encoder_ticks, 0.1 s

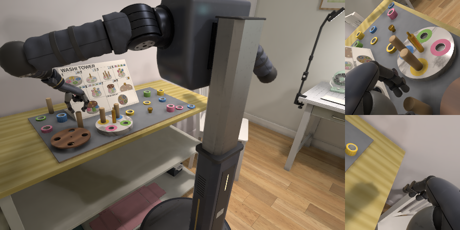R joints -22 44 50 126 62 -90 -2, 354 -480 261, 0 0 -100, 100 0 0, 96, tips 15 -12 123, 21 106 124, 4 106 125, -13 107 122, -28 104 102. L joints 57 64 -78 84 117 -66 -89, 464 325 110, 0 0 -100, 8 100 0, 31, tips 15 -24 124, 23 -70 126, 6 -70 125, -10 -40 66, -22 -39 60. Torso joints 814. Base. Camera -491 569 550, 67 -59 -45, -64 -77 4
1799,2545,2618,3482,2758,1026,2020,96,15,-12,123,21,106,124,4,106,125,-13,107,122,-28,104,102,2696,2775,1164,3005,3375,1300,1036,31,15,-24,124,23,-70,126,6,-70,125,-10,-40,66,-22,-39,60,814,0,0,2048

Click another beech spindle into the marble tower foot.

1799,2545,2618,3482,2758,1026,2020,96,15,-12,123,21,106,124,4,106,125,-13,107,122,-28,104,102,2686,2765,1153,2987,3379,1314,1017,28,15,-23,124,24,-70,126,6,-69,125,-10,-41,66,-21,-39,60,814,0,0,2048
